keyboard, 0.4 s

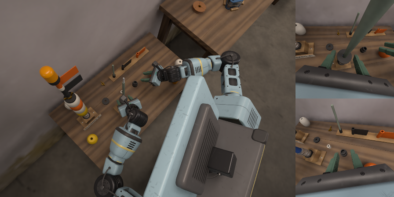R 106 969 457, -68 70 22, 30 0 95, 36. L -10 935 295, -32 71 62, 89 0 46, 56. Base. Camera 1698, 12 94 31, 99 -13 0

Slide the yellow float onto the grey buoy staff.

R> a1 s2 L> d2 r2 s5 z4
